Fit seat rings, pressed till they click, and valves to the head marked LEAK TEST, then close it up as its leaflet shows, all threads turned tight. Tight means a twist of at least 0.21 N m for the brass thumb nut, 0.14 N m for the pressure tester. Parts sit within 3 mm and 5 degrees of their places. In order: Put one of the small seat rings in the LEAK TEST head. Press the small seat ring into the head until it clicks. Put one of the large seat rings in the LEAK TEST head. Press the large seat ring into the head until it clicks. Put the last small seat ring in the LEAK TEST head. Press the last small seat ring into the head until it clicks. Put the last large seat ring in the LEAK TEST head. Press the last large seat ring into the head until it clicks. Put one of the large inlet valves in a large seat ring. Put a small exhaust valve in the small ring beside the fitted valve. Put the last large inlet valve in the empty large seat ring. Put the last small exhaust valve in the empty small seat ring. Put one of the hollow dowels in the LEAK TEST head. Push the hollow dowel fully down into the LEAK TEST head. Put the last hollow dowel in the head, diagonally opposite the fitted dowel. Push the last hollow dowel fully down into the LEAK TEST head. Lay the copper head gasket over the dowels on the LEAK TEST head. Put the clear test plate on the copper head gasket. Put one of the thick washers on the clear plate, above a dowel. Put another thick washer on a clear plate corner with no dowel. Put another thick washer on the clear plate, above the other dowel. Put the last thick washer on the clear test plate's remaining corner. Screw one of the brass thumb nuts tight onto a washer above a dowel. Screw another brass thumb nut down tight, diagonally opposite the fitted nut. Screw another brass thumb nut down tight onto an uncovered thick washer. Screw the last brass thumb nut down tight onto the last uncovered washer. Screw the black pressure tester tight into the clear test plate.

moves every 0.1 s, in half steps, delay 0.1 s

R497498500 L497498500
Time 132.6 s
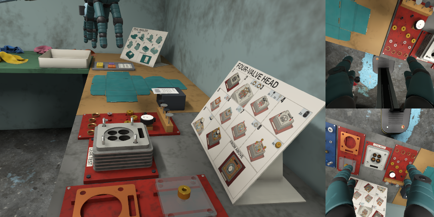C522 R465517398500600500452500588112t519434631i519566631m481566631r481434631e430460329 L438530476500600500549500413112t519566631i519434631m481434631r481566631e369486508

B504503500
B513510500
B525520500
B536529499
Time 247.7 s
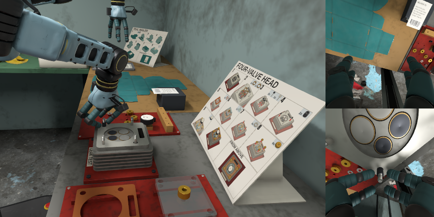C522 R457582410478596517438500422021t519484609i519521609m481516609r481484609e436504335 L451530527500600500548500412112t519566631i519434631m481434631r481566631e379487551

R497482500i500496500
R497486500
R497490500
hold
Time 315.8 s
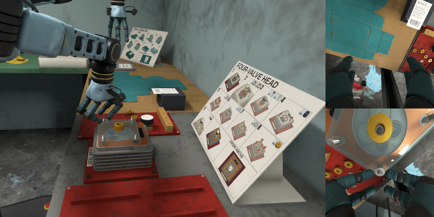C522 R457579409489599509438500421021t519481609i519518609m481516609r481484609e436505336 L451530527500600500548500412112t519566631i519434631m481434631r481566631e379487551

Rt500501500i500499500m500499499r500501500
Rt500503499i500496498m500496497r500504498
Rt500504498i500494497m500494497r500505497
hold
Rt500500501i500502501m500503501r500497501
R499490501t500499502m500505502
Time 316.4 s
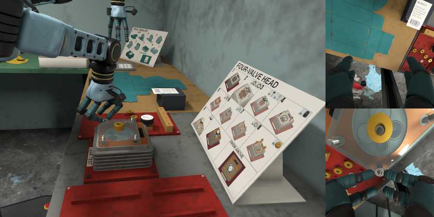C522 R457579409489599509438500421013t519484607i519513606m481512607r481488606e436505336 L451530527500600500548500412112t519566631i519434631m481434631r481566631e379487551

R499474501i500504503
R498462510500496500500
R497464525500486500500m500501501r500499501
R497482549500470500500
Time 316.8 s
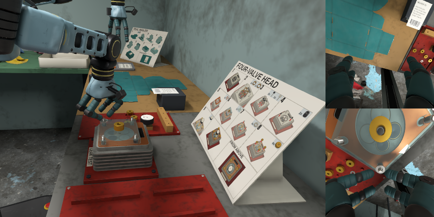C522 R457575410489599509439500421018t519483609i519517609m481517609r481483608e437505336 L451530527500600500548500412112t519566631i519434631m481434631r481566631e379487551

R500506578500454500500
R501534599500442500500
R500556610500436500500
R500570608499436499500
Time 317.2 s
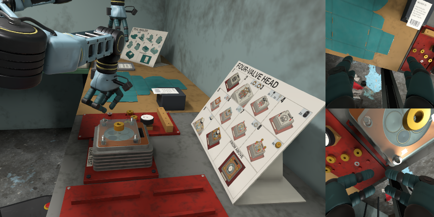C522 R458577423486599505462500407018t519483609i519517609m481517609r481483609e444527349 L451530527500600500548500412112t519566631i519434631m481434631r481566631e379487551

R499578598500442497500
R498576576500454497500
R497570549501470499500
R498552524501484499500
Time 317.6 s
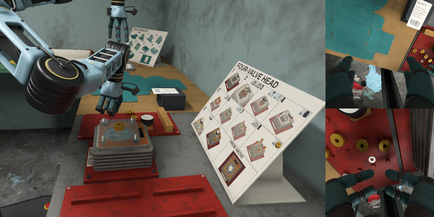C522 R458590439485599500494499400018t519483609i519517609m481517609r481483609e448539365 L451530527500600500548500412112t519566631i519434631m481434631r481566631e379487551

R500530508
hold
hold
R497500500
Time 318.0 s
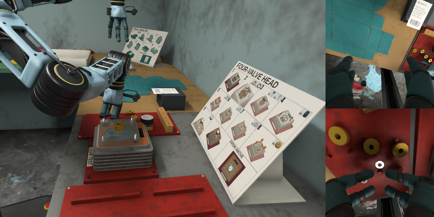C522 R458595441486599500499500400018t519483609i519517609m481517609r481483609e448540367 L450530527500600500548500412112t519566631i519434631m481434631r481566631e378487551

hold
R497506500
R496516498
R496526498
R497528500
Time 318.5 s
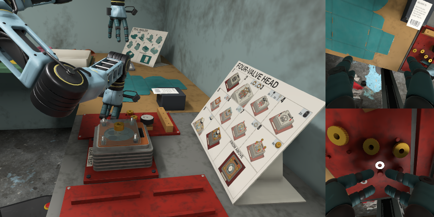C522 R458597441486599500498500400018t519483609i519517609m481517609r481483609e447541367 L450530527500600500548500412112t519566631i519434631m481434631r481566631e379487551

R499524499
R500518500
hold
R497504500
